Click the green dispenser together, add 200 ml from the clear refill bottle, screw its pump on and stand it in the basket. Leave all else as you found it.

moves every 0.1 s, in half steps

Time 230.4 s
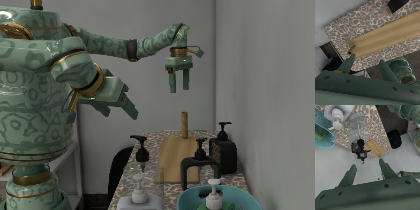C513 R479554467535565567411501546066e389510430 L522571613500600500435500424070e477535667

R410460520
R421472519
R442480515e447488522
R468492508e471506510
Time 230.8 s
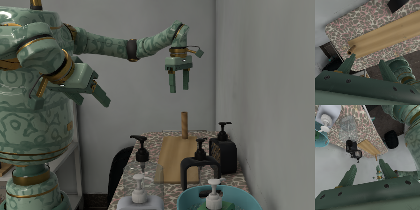C513 R464548470535565567411501545066e373504435 L522571613500600500435500424070e477535666

hold
R499500502 L500498500
hold
hold
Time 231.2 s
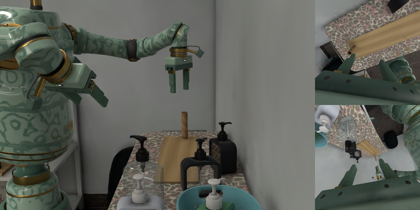C513 R463548470534565568411500545066e372505435 L522570613500600500435500424070e477534666

hold
hold
hold
hold
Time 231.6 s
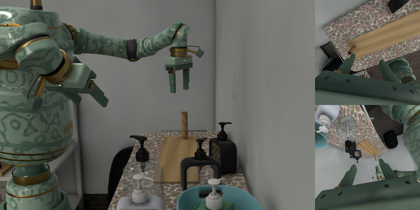C513 R463548470534565568411500545066e372505435 L522570613500600500435500424070e477534666

hold
hold
hold
hold
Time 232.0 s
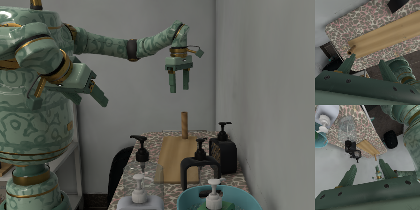C513 R463548470534565568411500545066e372505435 L522570613500600500435500424070e477534666

hold
hold
hold
hold
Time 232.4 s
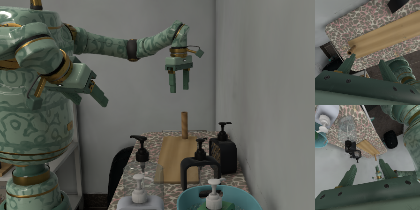C513 R463548470534565568411500545066e372505435 L522570613500600500435500424070e477534666

done
